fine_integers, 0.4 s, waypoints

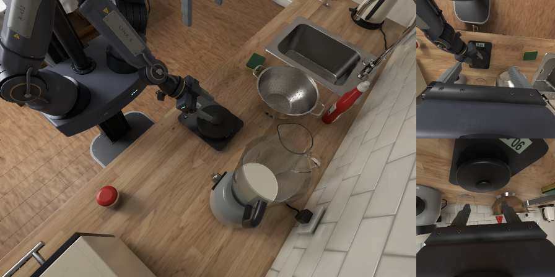R 483 152 121, 64 44 -63, -57 82 0, 72. L 388 208 400, 0 0 -100, 0 100 0, 110. Camera 702 -204 732, -22 38 -90, 77 63 8
48277,15235,12059,-6811,21685,3240,7201,38768,20798,40000,-10,-31394,11,11000

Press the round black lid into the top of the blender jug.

49284,15907,9607,-6812,21690,3243,7201,38770,20795,40015,-8,-31406,-2,11000
